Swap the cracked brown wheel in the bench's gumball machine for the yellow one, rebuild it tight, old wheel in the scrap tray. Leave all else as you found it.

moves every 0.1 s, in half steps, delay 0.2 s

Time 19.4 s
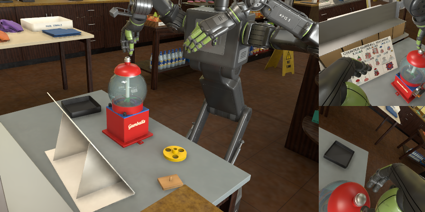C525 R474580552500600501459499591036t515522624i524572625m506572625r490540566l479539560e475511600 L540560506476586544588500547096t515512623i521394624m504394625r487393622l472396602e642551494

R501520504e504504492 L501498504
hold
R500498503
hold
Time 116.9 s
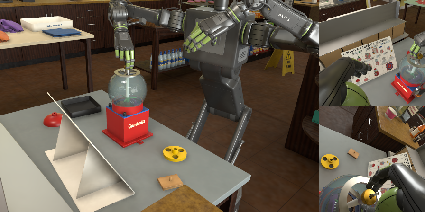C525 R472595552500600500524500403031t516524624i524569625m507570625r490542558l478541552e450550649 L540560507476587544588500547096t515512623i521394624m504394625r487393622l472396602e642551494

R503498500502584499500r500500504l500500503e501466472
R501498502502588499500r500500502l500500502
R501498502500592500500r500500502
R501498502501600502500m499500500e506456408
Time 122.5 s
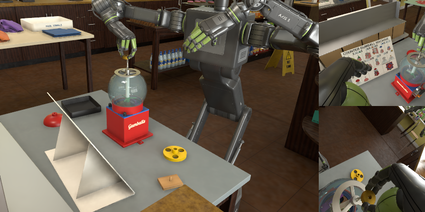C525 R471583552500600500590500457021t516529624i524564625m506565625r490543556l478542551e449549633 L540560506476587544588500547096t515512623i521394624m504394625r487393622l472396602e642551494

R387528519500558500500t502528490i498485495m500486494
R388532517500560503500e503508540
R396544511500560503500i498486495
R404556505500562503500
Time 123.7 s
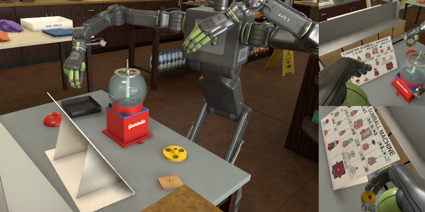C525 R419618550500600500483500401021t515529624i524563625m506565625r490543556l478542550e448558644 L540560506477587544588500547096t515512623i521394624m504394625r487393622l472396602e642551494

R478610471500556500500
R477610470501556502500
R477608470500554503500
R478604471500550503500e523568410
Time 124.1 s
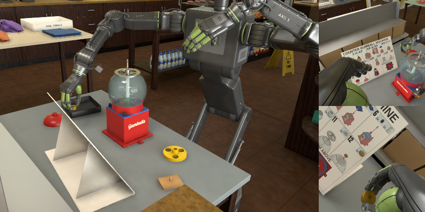C525 R412646543501600500439501421021t515529624i524563625m506565625r490543556l478542550e448564632 L540560506477587544588500547096t515512623i521394624m504394625r487393622l472396602e642551494

R486592481500536503500e526562425
R494576489500518503500e526556445
R499558496
R503542498498502501500
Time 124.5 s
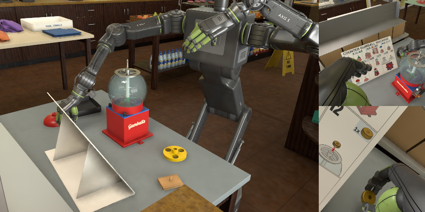C525 R407668538500600500417500444021t515529624i524563625m506565625r490543556l478542550e452577615 L540560506476587544588500547096t515512623i521394624m504394625r487393622l472396602e642551494

R503530500t501524492i498488496m500487495
R503520500t500519494i498490497m500490496
R503508500
Rt501521493m500489495
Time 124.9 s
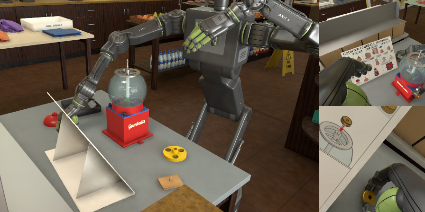C525 R407677538500600500416500446021t515528624i524563625m506565625r490543556l478542550e456585609 L540560506476587544588500547096t515512623i521394624m504394625r487393622l472396602e643551494

Rt502524492i498488496m500488495
Rt502527490i498487495m500486494
Rt502521493i498490497m500489496
R504500502t500507498i499497499m500496499
R504496502t500499500i500501500m500501500
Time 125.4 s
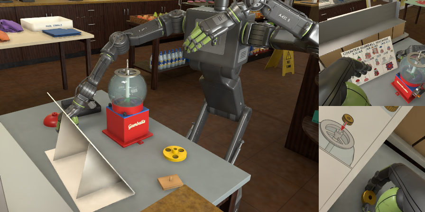C525 R407677538499600500416499446021t514528624i524563625m506565625r490543556l478542550e456586609 L540560506476587544588500547096t515512623i521394624m504394625r487393622l472396602e642551494

Rt500497500i500504500m500503500
R501496502t500495500i500505500m500505500
Rt500492500i500511500m500510500r500499504l501498504
Rt501494500i500508500m500507500r500499503l500499503
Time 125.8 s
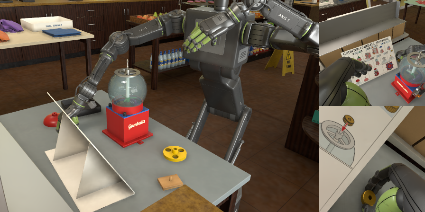C525 R407677538500600500416500446024t514526624i524564625m506566626r490543556l478542550e456586609 L540560506476587544588500547096t515512623i521394624m504394625r487393622l472396602e642551494

Rr500498507l501498506
Rr500499504l500499503
Rm500499500l501498503
Rr500500502l501499503
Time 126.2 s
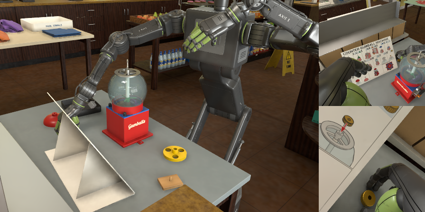C525 R407677537500600500416500446041t515519624i524574625m506575625r490541560l478540554e456586609 L540560506476587544588500547096t515512623i521394624m504394625r487393622l472396602e642551494

Rt500501500r500500502l501500502
R503496500r500500502
Rr500500502l500500501
Rl500500501
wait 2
R504466502t500503500i499499500m500498500
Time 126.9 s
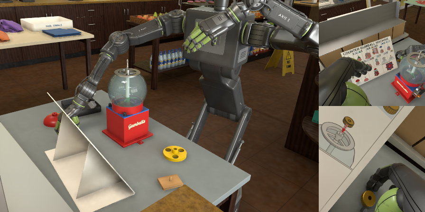C525 R407677537500600500416500446040t515520624i524575625m506574625r490541565l479539559e456585609 L540560506476587544588500547096t515512623i521394624m504394625r487393622l472396602e642551494

R508434504500502500500t501512498i499495499m500494498r500500499l500501499
R519410506500506500500t500505499i500498500m500497499r500499500l501500500e474436535
R534398509499510498500t500498500m500501500r500500501l500500501
R543390510500512497500t499494501r500500501
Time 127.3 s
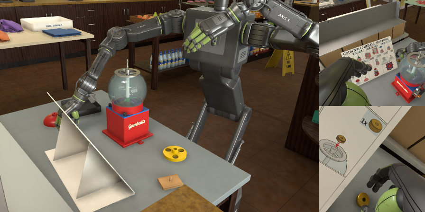C525 R407670537499600500416499446035t515523624i523573625m506572625r490541565l478539559e453581612 L540560506476586544588500547096t515512623i521394624m504394625r487393622l472396602e642551494

R547386510502514499500
R549386508502514499500e491440532
R547384510502514499500e495442524
R547384510502514499500e498448521
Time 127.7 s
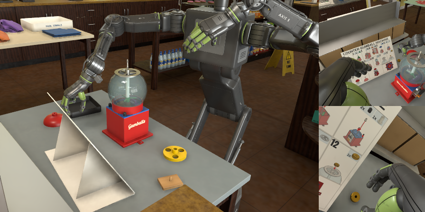C525 R415647539499600500412499453036t515522624i524572625m506572625r490540566l478539560e449567622 L540560506476587544588500547096t515512623i521394624m504394625r487393622l472396602e642551494

R546384508499516498500e501450514
R547388510500516497500e503454510
R547382510502514499500e505450504
R549382508502514499500
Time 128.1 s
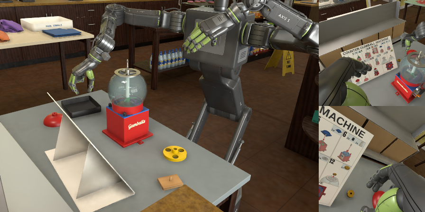C525 R425622541499600499407499463036t515522624i524572625m506572625r490540566l478539560e448555628 L540560506477587544588500547096t515512623i521394624m504394625r487393622l472396602e642551494

R548384507502514499500
R546384508502514499500
R547384510502514499500e515446486
R550384510502516499500e518442481
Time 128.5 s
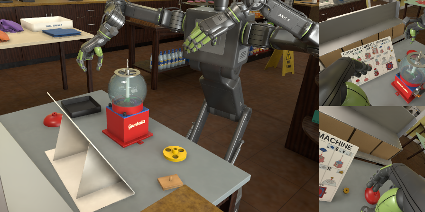C525 R436594544499600499403499475036t515522624i524572625m506572625r490540566l478539560e449545629 L540560506477587544588500547096t515512623i521394624m504394625r487393622l472396602e642551494

R556390511500516500500e520444480
R575426514500518500500e519454476
R594472519500520497500e525448476
R598526521500520497500e530444477
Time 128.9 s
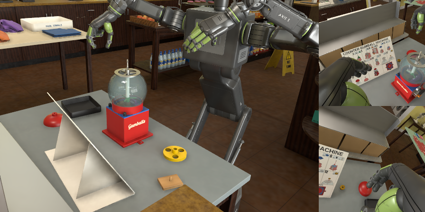C525 R446573546499600499401499485036t515522624i524572625m506572625r490540566l478539560e453534626 L540560506476587544588500547096t515512623i521394624m504394625r487393622l472396602e642551494

R590560520502518499500e527454472
R572564519502512499500e516480468
R550548513502508499500e507498472
R524526509
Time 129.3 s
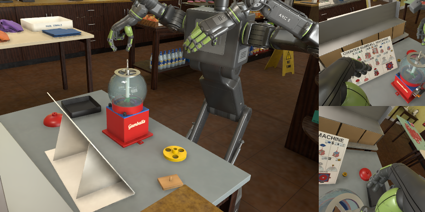C525 R466576550499600499400499499036t515522624i524572625m506573625r490540566l478539560e459523621 L540560506476587544588500547096t515512623i521394624m504394625r487393622l472396602e642551494

R506506505500502497500
R501498504
hold
R501502502
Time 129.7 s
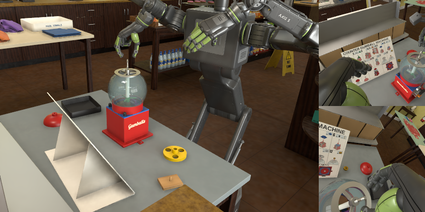C525 R472583552499600500400499503036t515522624i524572625m506573625r490540566l478539560e460523617 L540560506476586544588500547096t515512623i521394624m504394625r487393622l472396602e642551494

R500522500
R497544500
R497552502
R498548504
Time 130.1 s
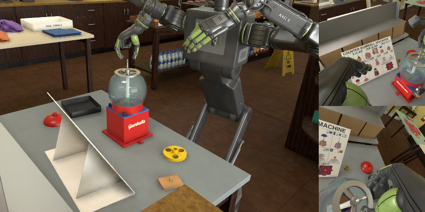C525 R472586552500600500400500503036t515522624i524572625m506573625r490540566l478539560e459524617 L540560506476587544588500547096t515512623i521394624m504394625r487393622l472396602e642551494

R500544503
R501538502
R502522503
hold
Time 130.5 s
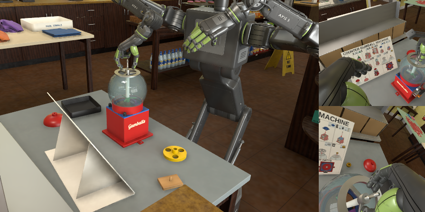C525 R472596551500600500400500503036t515522624i524572625m506573625r490540566l478539560e457529614 L540560506476587544588500547096t515512623i521394624m504394625r487393622l472396602e642551494

hold
R500498503
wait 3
R498498501
hold
R500500503
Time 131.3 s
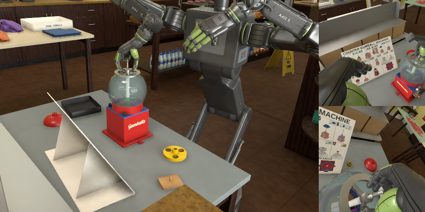C525 R472599552500600500400500503036t515522624i524572625m506573625r490540566l478539560e457531613 L540560506476587544588500547096t515512623i521394624m504394625r487393622l472396602e642551494

hold
hold
Rt500512500i500489500m500489500
hold
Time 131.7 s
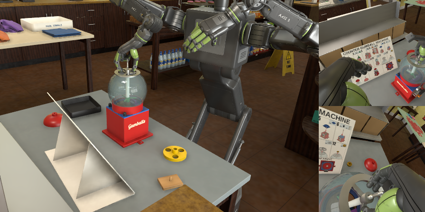C525 R472599551500600500400500503036t515522624i524572625m506573625r490540566l478539560e457531614 L540560506476586544588500547096t515512623i521394624m504394625r487393622l472396602e642551494

Rt500512500i500488500m500488500
Rt501501499i499501500m500500499l501500499
Rt501507497i499501499m499499498r500500498l501501498
Rt501510496i499500498m499498497r500500497l501500497
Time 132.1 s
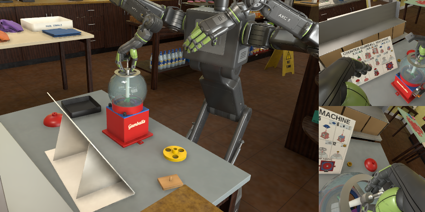C525 R472599551500600500400500503018t515529625i524561625m507564626r490540566l478539560e457531614 L540560506476586544588500547096t515512623i521394624m504394625r487393622l472396602e642551494

Rt501508498i500499499m500498499r500500497l501500497
Rt501508497i500499499m500498499r500500497l501500497
Rt501509497i500497499r500500497
Rt501511497m500498499r500500497l500500498
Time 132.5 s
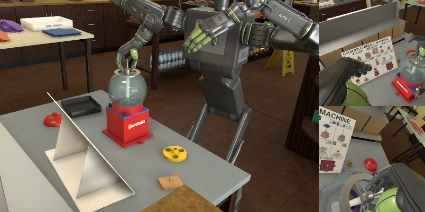C525 R472599551500600500400500503017t515531623i523563624m506563624r490540563l479539557e457531613 L540560506476586544588500547096t515512623i521394624m504394625r487393622l472396602e642551494

R497496502i499496499r500500497l500500498
R497494502t501513496i499494499m500496499l500500498e504492499
R497492502t501513496r500501497l500501498
R497490502t501514496l500501498
R497484502i499493498m500496499
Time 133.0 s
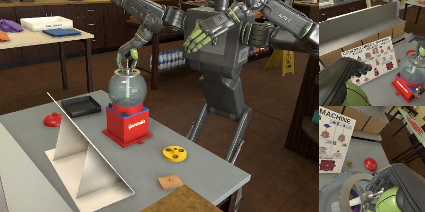C525 R472599551500600500400500503014t515532623i523562624m506560623r490540559l479540553e457530613 L540560506476586544588500547096t515512623i521394624m504394625r487393622l472396602e642551494

R497470502r499501499l500501499
R497452502l500501499
R498434501t502515496r500501499
R498418501r500501499
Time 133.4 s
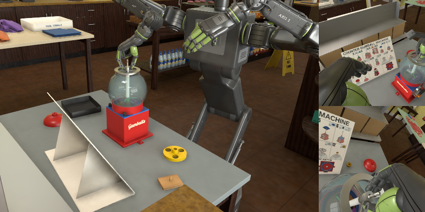C525 R472595552500600500400500503014t515532624i523562624m506560623r490541557l478541552e457529614 L540560506476586544588500547096t515512623i521394624m504394625r487393622l472396602e642551494

R484420509500498500500
R461438524500494500500t502513496i499494499m500497499r500501499e496486555
R432462543500490500500t501511497i499495499m500498499e484506579
R410482557498486501500t501509497e478530597
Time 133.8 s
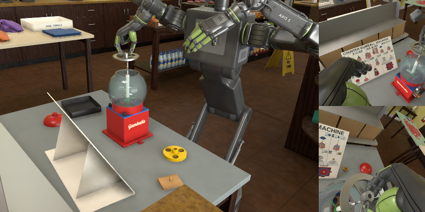C525 R471581552500600500400500502014t515533624i523562625m506560624r490542556l478541551e459523619 L540560506476586544588500547096t515512623i521394624m504394625r487393622l472396602e642551494

R402500566498484501500t501511497i499493498m500496499e477548607
R404516569500482500500t501512496i499492497m500495498e483560608
R424538569500480500500t501513495e490568600
R453566568498480501500t501515495i499490497m499493497e498576597
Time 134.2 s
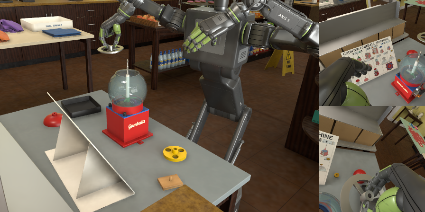C525 R450577565500600500400500491014t516533624i523563625m506561624r490543556l478541551e455529639 L540560506476586544588500547096t515512623i521394624m504394625r487393622l472396602e642551494

R487590562498480501500e505576584
R517602552500482500500
R534604542500484500500
R540604540500484500500
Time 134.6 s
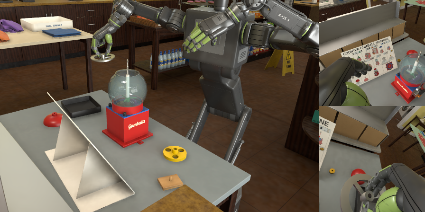C525 R441591578500600500402500479013t515533624i523562625m506560624r490543556l478541551e454545660 L540560506476587544588500547096t515512623i521394624m504394625r487393622l472396602e642551494

R540606540500484500500
R538604541500486500500
R537604542500486500500
R537604542498486501500
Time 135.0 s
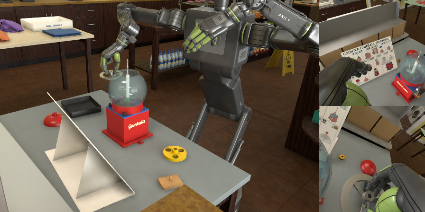C525 R448617588500600500406500465013t515533624i523562625m506560624r490543556l478541551e457557671 L540560506476587544588500547096t515512623i521394624m504394625r487393622l472396602e642551494

R537604542498484501500
R537604542500484500500
R536602541501486502500e496512491
R536602541501486502500
